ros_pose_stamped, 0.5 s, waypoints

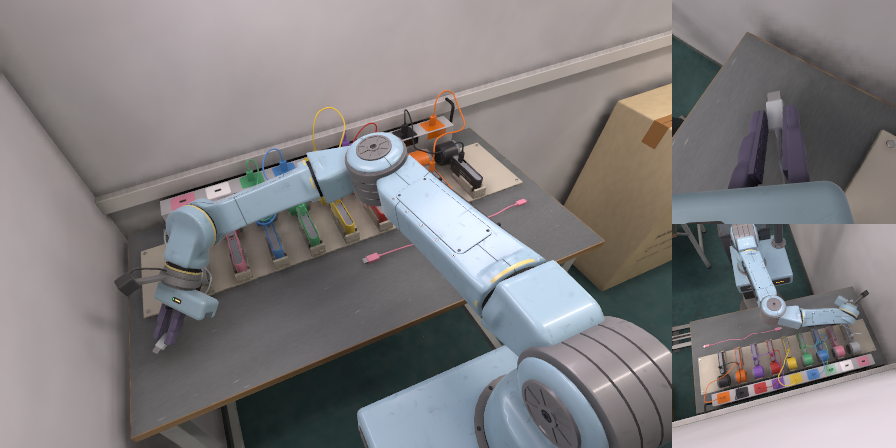R 426 473 55, -53 59 -61, 74 67 1, 15. Base. Camera 18 260 640, 65 -19 -73, -36 -93 -8
pose: {position: {x: 0.4263, y: 0.4729, z: 0.0545}, orientation: {x: -0.362, y: -0.822, z: -0.180, w: 0.402}}
gripper: {position: 0.0146}
base: {forward: 0.0000, left: 0.0000, turn_left: 0.000}

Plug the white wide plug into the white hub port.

pose: {position: {x: 0.5260, y: 0.4288, z: 0.1367}, orientation: {x: -0.263, y: -0.944, z: -0.058, w: 0.192}}
gripper: {position: 0.0001}
base: {forward: 0.0000, left: -0.0001, turn_left: 0.000}
